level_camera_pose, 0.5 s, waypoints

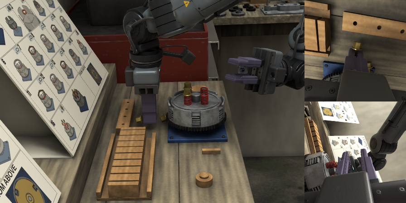R 156 333 915, -75 -27 -61, 21 -96 18, 23. L -26 439 932, 0 100 0, 7 0 100, 4. Base. Camera 468, -2 40 92, 100 5 0
R539583479425473439521404518023 L493610483500600500507500600004 B500500500

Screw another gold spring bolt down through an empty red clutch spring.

L493607483500600500584500555000
